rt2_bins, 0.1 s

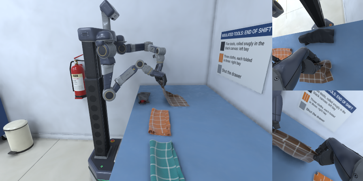R 459 -107 994, 30 10 -95, 95 0 30, 0, tips 17 40 124, 22 52 126, 4 48 126, -13 47 122, -27 49 109. L 457 119 993, 46 29 -84, 71 44 55, 0, tips 13 -42 124, 22 -52 126, 3 -48 126, -13 -47 121, -28 -48 109. Base. Camera 389 -1168 1282, -12 95 -30, 99 11 -4

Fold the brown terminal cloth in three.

0 121 128 123 128 131 127 255 128 128 128 128 128 128 128 128 128 128 128 128 128 128 128 120 128 123 127 130 128 255 128 128 128 128 128 128 128 128 128 128 128 128 128 128 128 128 128 128
